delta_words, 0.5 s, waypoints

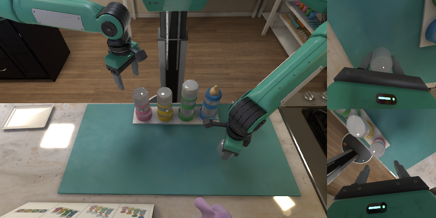R -134 447 470, 0 100 1, -52 1 -85, 74. L 210 602 271, 0 100 0, 38 0 93, 55. Base. Camera 668, -2 80 60, 100 2 0

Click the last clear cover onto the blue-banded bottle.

R left 51 up 45 away 16 ccw 21 L left 11 up 95 away 77 ccw 6 close 4 B500500500
